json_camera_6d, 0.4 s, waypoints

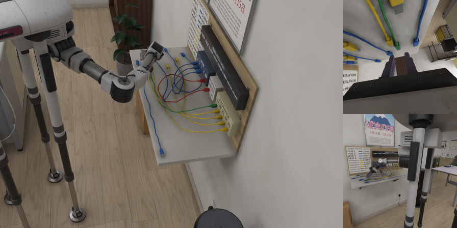R -127 -308 1954, -23 2 97, -97 10 -23, 27. Base. Camera 1988, 8 -72 -69
{"arm": {"position": [-0.127, -0.308, 1.954], "rotation": [0.099, 0.995, 0.005, -0.969, 0.098, -0.227], "gripper": 0.027}, "base": [0.000, 0.000, 0.000]}

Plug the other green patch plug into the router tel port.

{"arm": {"position": [-0.129, -0.301, 1.981], "rotation": [0.096, 0.995, -0.004, -0.973, 0.093, -0.212], "gripper": 0.027}, "base": [0.000, 0.000, 0.000]}
